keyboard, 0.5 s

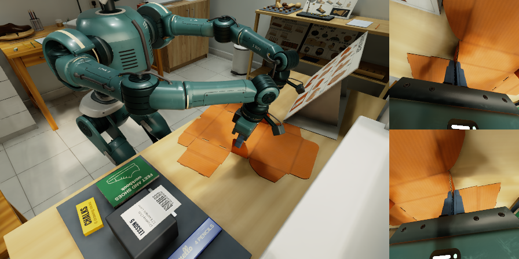R 136 483 505, -16 98 10, -56 0 -83, 3. L 249 484 683, -16 98 10, -55 -1 -84, 3. Base. Camera 1339, -1 64 76, 100 1 0

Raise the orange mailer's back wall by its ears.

R> a8 r3 s3 k4 l6 x3 L> a7 r3 s3 k4 l7 x2
